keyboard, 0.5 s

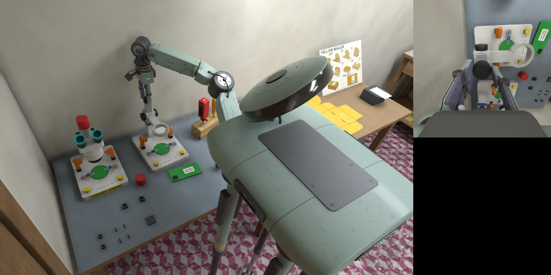R -231 768 1059, 1 100 -1, 52 -1 -85, 36. Base. Camera 1036, 4 69 72, 100 -6 0

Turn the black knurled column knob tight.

> i1 e27 z10
